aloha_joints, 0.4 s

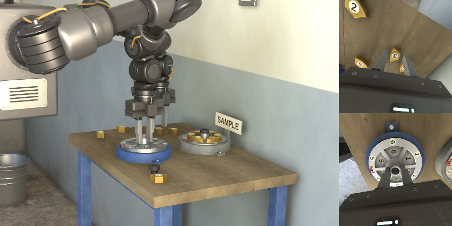R joints 110 1 -125 108 -52 9 -80, 451 -49 52, 0 -1 -100, 100 7 0, 27. L joints 98 10 -121 67 -65 18 -114, 627 161 33, 0 0 -100, 99 11 0, 42. Torso joints 677. Base. Camera -367 -1484 500, 52 83 -22, 85 -53 3
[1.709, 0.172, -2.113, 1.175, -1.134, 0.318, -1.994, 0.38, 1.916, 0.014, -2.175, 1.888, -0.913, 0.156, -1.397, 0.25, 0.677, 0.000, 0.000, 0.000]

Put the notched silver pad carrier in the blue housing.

[1.689, 0.166, -2.119, 1.160, -1.120, 0.310, -1.998, 0.38, 1.901, 0.010, -2.181, 1.882, -0.910, 0.145, -1.399, 0.17, 0.677, 0.000, 0.000, 0.000]
